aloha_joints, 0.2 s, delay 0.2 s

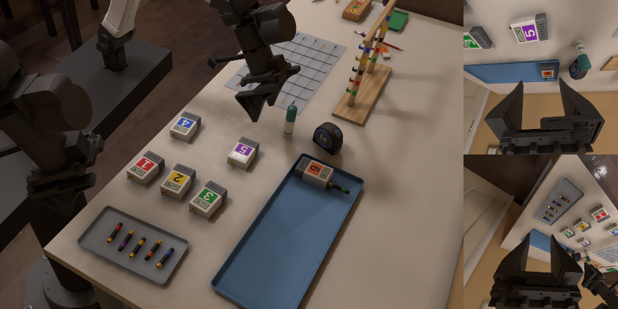R joints 14 -2 94 66 87 -12, 360 -226 231, 34 14 -93, -43 90 -2, 40. L joints 10 26 81 42 88 3, 528 208 151, 50 -13 -85, 15 99 -7, 70. Camera 755 -521 811, -25 63 -73, 91 41 4
[0.174, 0.454, 1.416, 0.725, 1.528, 0.056, 0.94, 0.239, -0.031, 1.641, 1.154, 1.513, -0.203, 0.54]

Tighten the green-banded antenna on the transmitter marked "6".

[0.158, 0.285, 1.566, 0.747, 1.437, 0.042, 0.94, 0.239, -0.031, 1.641, 1.154, 1.513, -0.203, 0.54]
